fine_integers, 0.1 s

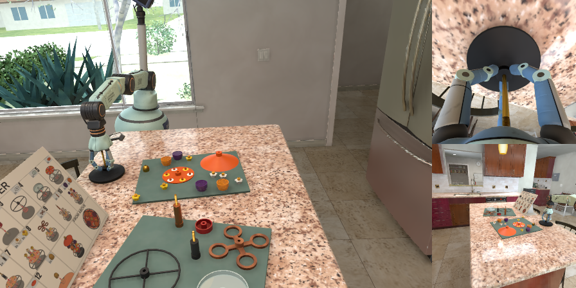R -53 -722 956, 0 -2 -100, -6 -100 2, 24, tips 0 -19 146, 17 10 146, -17 10 146. Base. Camera 482 -1909 1590, -4 91 -42, 100 2 -6
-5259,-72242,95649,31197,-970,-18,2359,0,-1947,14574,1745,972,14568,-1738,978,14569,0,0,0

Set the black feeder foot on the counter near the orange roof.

-5243,-72120,96481,31158,-966,-22,908,0,351,13276,-1153,-622,12468,1152,-619,12470,10,5,0
